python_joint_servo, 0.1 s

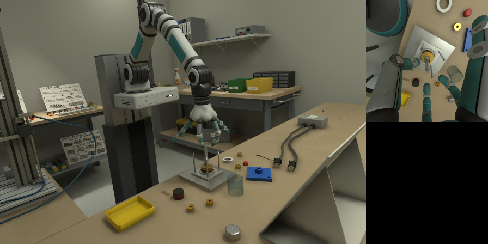R joints 12 39 98 0 43 20, 609 -116 157, 0 0 -100, 85 -53 0, 57, tips 0 -37 147, 112 -36 129, 21 29 146, -22 29 147, -112 -36 130. Torso joints 741. Camera 1165 -801 465, -68 70 -25, 73 68 -8
arm.servo_j([0.209, 0.683, 1.705, 0.001, 0.748, 0.345])
arm.gripper.move(0.057)
arm.move_thumb(0.000, -0.037, 0.147)
arm.move_index(0.112, -0.036, 0.129)
arm.move_middle(0.021, 0.029, 0.146)
arm.move_ring(-0.022, 0.029, 0.147)
arm.move_little(-0.112, -0.036, 0.130)
torso.move(0.741)

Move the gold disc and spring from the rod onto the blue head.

arm.servo_j([0.210, 0.712, 1.702, 0.001, 0.723, 0.345])
arm.move_index(0.113, -0.036, 0.129)
arm.move_middle(0.021, 0.030, 0.147)
arm.move_little(-0.113, -0.037, 0.130)
